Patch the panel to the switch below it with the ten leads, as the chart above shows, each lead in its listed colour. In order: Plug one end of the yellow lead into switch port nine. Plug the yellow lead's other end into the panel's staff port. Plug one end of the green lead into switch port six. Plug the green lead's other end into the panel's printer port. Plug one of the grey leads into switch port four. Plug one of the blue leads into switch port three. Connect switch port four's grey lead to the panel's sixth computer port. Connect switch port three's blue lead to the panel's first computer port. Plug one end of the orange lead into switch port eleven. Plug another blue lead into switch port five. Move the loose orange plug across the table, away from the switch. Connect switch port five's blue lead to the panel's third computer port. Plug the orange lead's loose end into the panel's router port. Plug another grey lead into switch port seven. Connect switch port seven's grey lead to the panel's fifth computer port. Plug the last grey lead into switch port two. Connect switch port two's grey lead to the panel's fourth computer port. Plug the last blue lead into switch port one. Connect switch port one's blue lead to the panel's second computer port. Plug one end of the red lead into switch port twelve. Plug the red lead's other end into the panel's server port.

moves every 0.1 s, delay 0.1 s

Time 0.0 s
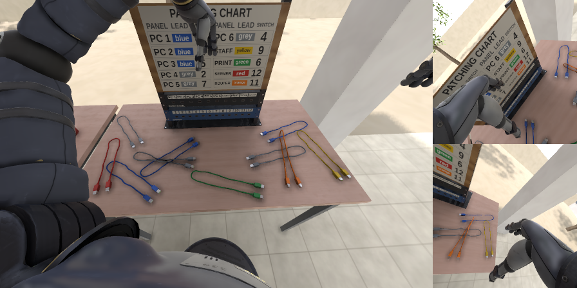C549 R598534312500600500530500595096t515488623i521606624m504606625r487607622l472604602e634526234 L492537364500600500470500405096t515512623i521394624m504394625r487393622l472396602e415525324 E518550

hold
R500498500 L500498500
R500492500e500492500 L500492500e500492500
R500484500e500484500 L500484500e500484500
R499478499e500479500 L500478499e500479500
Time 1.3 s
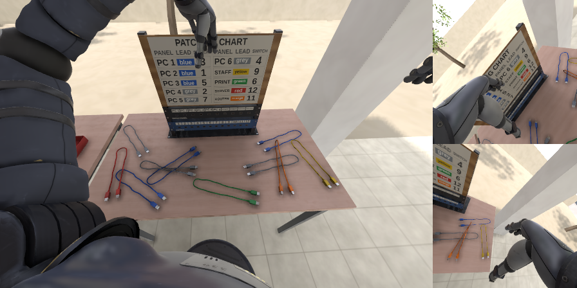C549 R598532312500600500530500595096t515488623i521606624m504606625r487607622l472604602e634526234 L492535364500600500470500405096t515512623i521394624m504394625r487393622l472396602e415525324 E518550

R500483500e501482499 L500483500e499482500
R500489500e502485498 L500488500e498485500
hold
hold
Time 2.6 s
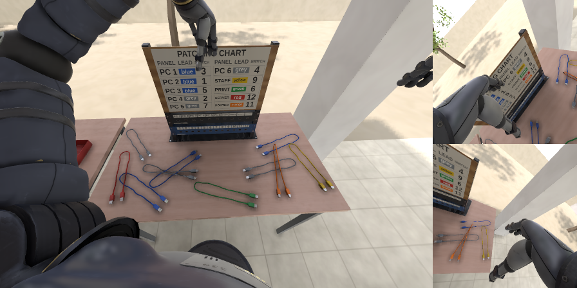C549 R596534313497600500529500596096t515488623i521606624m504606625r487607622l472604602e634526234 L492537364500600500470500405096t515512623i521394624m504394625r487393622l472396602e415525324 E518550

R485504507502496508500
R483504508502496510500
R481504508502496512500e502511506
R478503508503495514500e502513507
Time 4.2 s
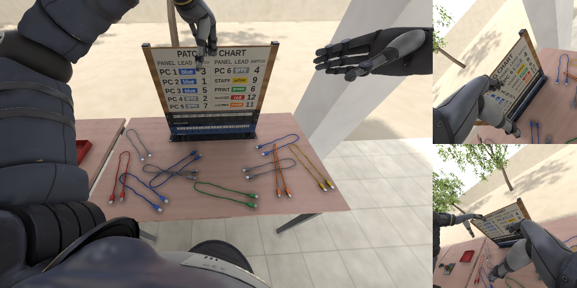C549 R556523325405532502505507600096t515488623i521606624m504606625r487607622l472604602e636550241 L492537364500600500470500405096t515512623i521394624m504394625r487393622l472396602e415525324 E518550

R515473509497504539500
R525475510495505541500
R532478511491504545500
R529484511484499551500e495529497
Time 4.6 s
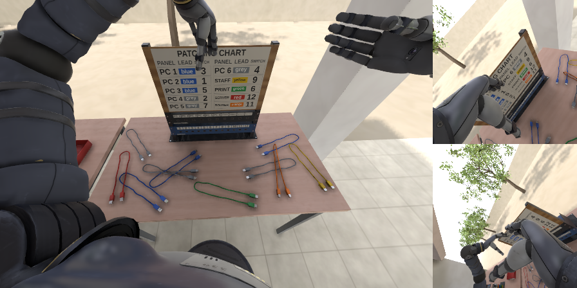C549 R562509329404474508504516599096t515488623i521606624m504606625r487607622l472604602e636561239 L492537364500600500470500405096t515512623i521394624m504394625r487393622l472396602e415525324 E518550

R521493511477492554500e492529503
R514501511474487554500e492526504
R514507512474484554500e491525505
R519510511474483556500
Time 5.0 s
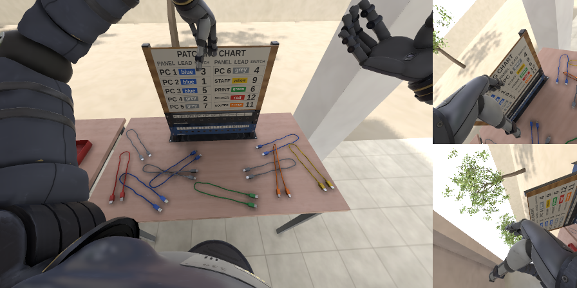C549 R574504335447418521473540588096t515488623i521606624m504606625r487607622l472604602e633573239 L492537364500600500470500405096t515512623i521394624m504394625r487393622l472396602e414525324 E518550

R527505507475482558500
R533495501479482556500
R534490496483482553500
R530492494484482550500
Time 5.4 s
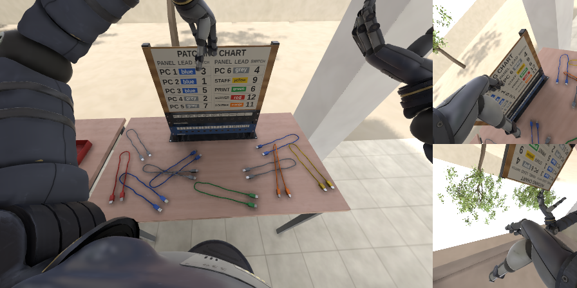C549 R588505339514414550423522560096t515488623i521606624m504606625r487607622l472604602e630581240 L492537364500600500470500405096t515512623i521394624m504394625r487393622l472396602e415525324 E518550

R524498494484481548500
R517503493484480547500
R512507493484481546500
R510509492482484543500e500500498
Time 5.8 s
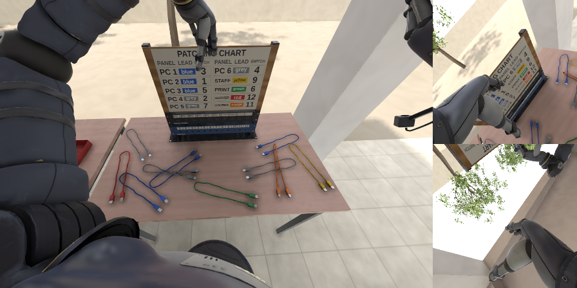C549 R600505338546456577412470535096t515488623i521606624m504606625r487607622l472604602e630582238 L492537364500600500470500405096t515512623i521394624m504394625r487393622l472396602e415525324 E518550

R510510491480489538500e502496499
R510512489477493532500e505491498
R510523487474495530500e504492496
R510541485470497529500e503498490
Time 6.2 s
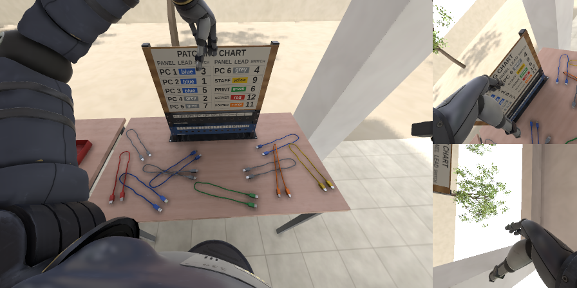C549 R605512335542509590434434537096t515488623i521606624m504606625r487607622l472604602e631580237 L492537364500600500470500405096t515512623i521394624m504394625r487393622l472396602e415525324 E518550

R510556482466498529500e501503487
R507561476465500528500e501505485
R502558469465500525500e501504485
R498556463465500524500e500505485
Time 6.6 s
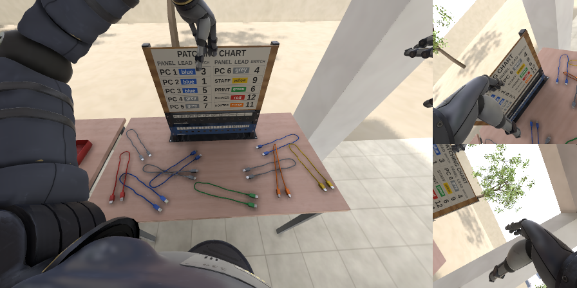C549 R608536326522565573462437568096t515488623i521606624m504606625r487607622l472604602e632581231 L492537364500600500470500405096t515512623i521394624m504394625r487393622l472396602e415525324 E518550

R496555466469501525500e496511484
R498550482479503523500
R501544498488505521500
R503541505493507519500e487525487
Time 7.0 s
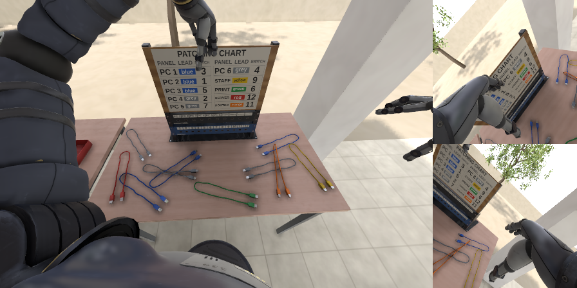C549 R606561312494592538482462590096t515488623i521606624m504606625r487607622l472604602e630587224 L492537364500600500470500405096t515512623i521394624m504394625r487393622l472396602e415525324 E518550

R504540504494508518500e486523484
R504539500494508516500e486521482
R504537497494508515500e486519481
R504536496495509515500e486517481
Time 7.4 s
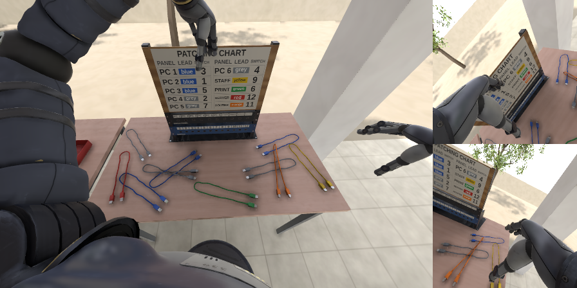C549 R607578312472591530502469595096t515488623i521606624m504606625r487607622l472604602e624597217 L492537364500600500470500405096t515512623i521394624m504394625r487393622l472396602e415525324 E518550

R504534495495509514500e485515481
R504533493494508512500e486513482
R505531492495508511500e487511482
R504529491495508510500e488509482
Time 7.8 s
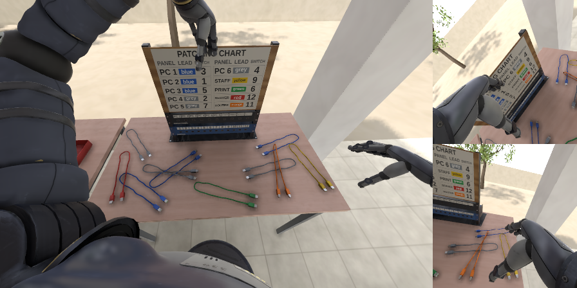C549 R608594310457586527520479596096t515488623i521606624m504606625r487607622l472604602e617604209 L492537364500600500470500405096t515512623i521394624m504394625r487393622l472396602e415525324 E518550

R504526491495507509500e489507484
R504524491496507508500e489506485
R504522491496506507500e490505486
R503519491496506506500e491504487
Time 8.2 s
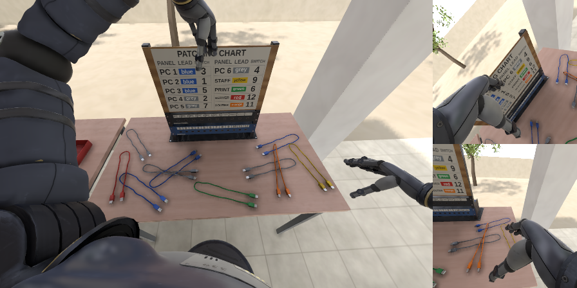C549 R610605306447581527533490594096t515488623i521606624m504606625r487607622l472604602e612608202 L492537364500600500470500405096t515512623i521394624m504394625r487393622l472396602e415525324 E518550

R502516492497505505500e492503489
R502513493498504504500e494502490
R502511494498503503500
R501508496498502502500
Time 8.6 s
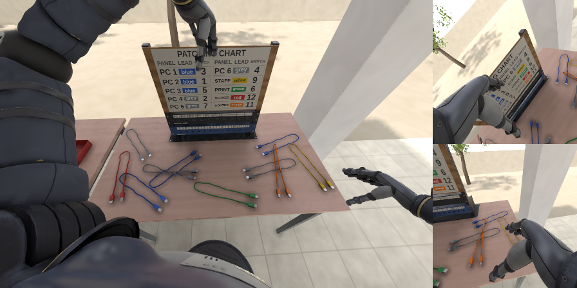C549 R611612303443577528541497591096t515488623i521606624m504606625r487607622l472604602e609609197 L492537364500600500470500405096t515512623i521394624m504394625r487393622l472396602e415525324 E518550

R501505497499502501500
R500503498
hold
R500500500
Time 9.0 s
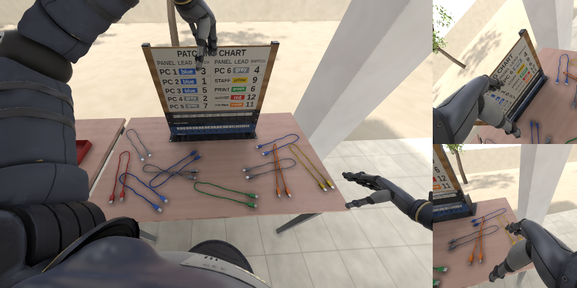C549 R611615301442577528543500590096t515488623i521606624m504606625r487607622l472604602e607610195 L492537364500600500470500405096t515512623i521394624m504394625r487393622l472396602e415525324 E518550

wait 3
Ri499500500m500490500r500497501
Ri497500500m500466493r500476499l501488505
Ri495500500m501445471r501442481l504457504
Ri495500500m502451457r502440455l507437481
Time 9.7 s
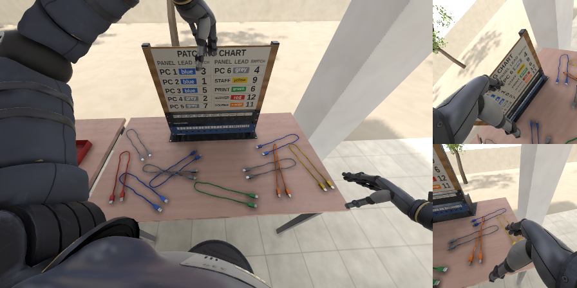C549 R611615301442577528543500590096t515488623i520606624m504593625r488599623l472602604e607610195 L492537364500600500470500405096t515512623i521394624m504394625r487393622l472396602e415525324 E518550

Rm502473461r503462450l506450456
Rm501492480r501489465l503478459
Rm501497492r501499486l500498478
Rm500500495r500500495l500502493
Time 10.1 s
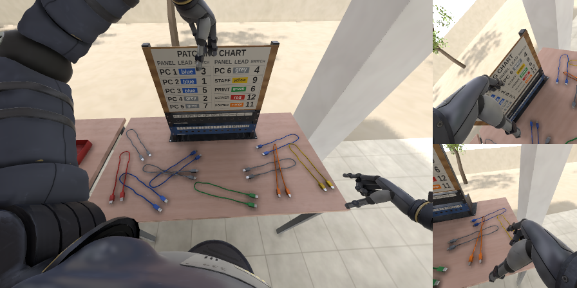C549 R611615301442577528543499590072t515488623i515605624m506544580r490540572l479537569e607610195 L492537364500600500470500405096t515512623i521394624m504394625r487393622l472396602e415525324 E518550

R500500500500500501500m500500496l501500496
Rl501500496
Rr500501499l500500498
hold
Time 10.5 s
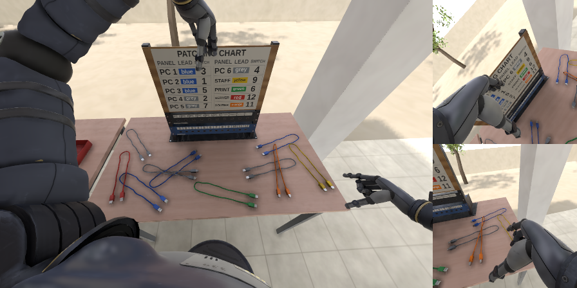C549 R611615301442576528543500590072t515488623i515605624m506543575r490540567l479539561e607610195 L492537364500600500470500405096t515512623i521394624m504394625r487393622l472396602e415525324 E518550

Rl500500499
L500501499
L502503499499501499500
L504506500499502499500
L505508500498503498500e501511504
L506511499498504497500e501515505
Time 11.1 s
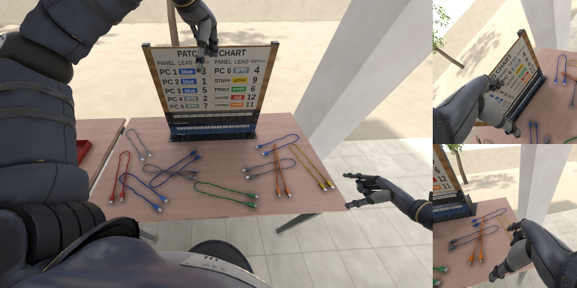C549 R611615301442576528543500590071t515488623i515605624m506543575r490541566l479539559e607610195 L493538364501600499469499405096t515512623i521394624m504394625r487393622l472396602e415526324 E518550

L507513498497505497500e501517505
L508515498496505496500e501518505
L509517498496505495500e503521506
L509518498496506495500e501525505
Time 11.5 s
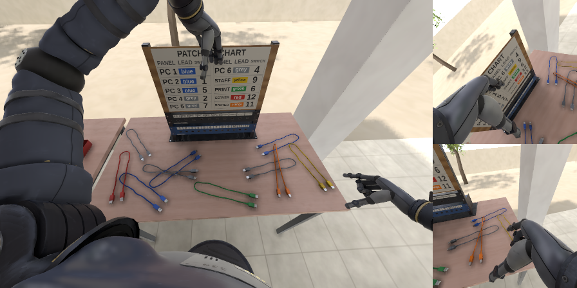C549 R611615301442576528543500590071t515488623i515605624m506543575r490541566l479539559e607610195 L497544363505600494462497408096t515512623i521394624m504394625r487393622l472396602e415533326 E518550

L509519497496506494500e500528504
L508521496495506493500e500530503
L507522496495506493500e500531502
L506523497495505492500e500535500
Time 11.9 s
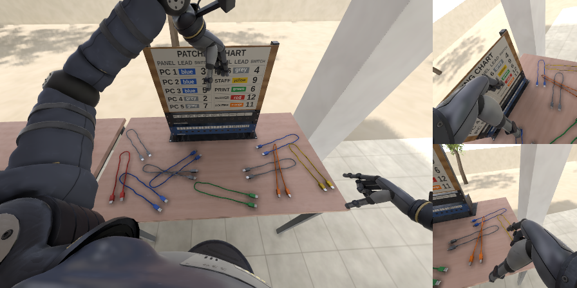C549 R611615301442576528543500590071t515488623i515605624m506543575r490541566l479539559e607610195 L501552361513598487453495412096t515512623i521394624m504394625r487393622l472396602e415545328 E518550

L505523497494504491500e499536498
L503523497494504491500e496535495
L500524498495503490500e495537492
L498524498495502490500e494540489
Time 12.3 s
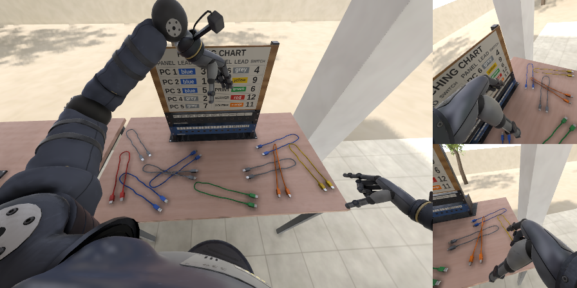C549 R611615301442576528543500590071t515488623i515605624m506543575r490541566l479539559e607610195 L504562360525594478447494416096t515512623i521394624m504394625r487393622l472396602e415560327 E518550

L495525498495501490500e495539487
L492525499495500490500e494538484
L490525500495499490500e492536481
L487525500496497491500e491535478
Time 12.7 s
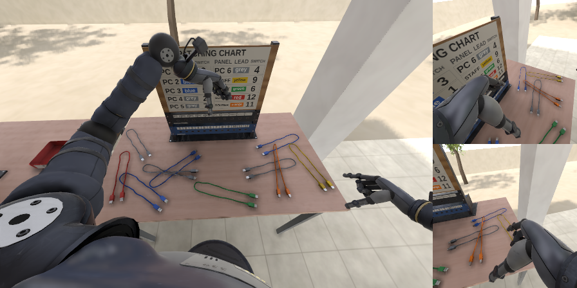C549 R611615301442576528543500590071t515488623i515605624m506543575r490541566l479539559e607610195 L502573359539587471444497417096t515512623i521394624m504394625r487393622l472396602e412577322 E518550

L484526500497496492500e490534475
L481526499497496492500e489532472
L478527499497495493500e489529470
L476527500497494494500e488526469
